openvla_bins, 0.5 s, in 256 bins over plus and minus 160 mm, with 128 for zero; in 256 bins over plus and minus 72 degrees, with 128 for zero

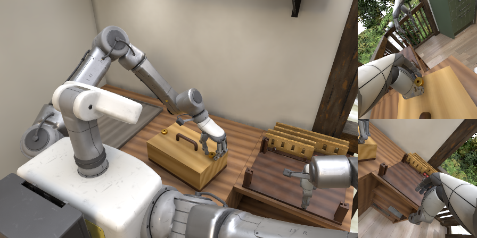R 388 232 865, 2 82 57, 41 -53 74, 70, tips 12 8 134, 25 94 136, 6 94 135, -11 94 131. L 129 137 1096, 1 82 57, -87 -28 42, 25, tips 15 -29 134, 25 -71 136, 6 -70 136, -11 -63 131. Base. Camera 866, -2 -82 -57

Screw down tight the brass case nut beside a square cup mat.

128 128 128 128 128 128 172 128 128 128 128 128 128 128 128 128 128 128 128 128 128 129 127 51 74 75 128 128 128 128 127 128 128 126 128 128 120 128 128 128 128
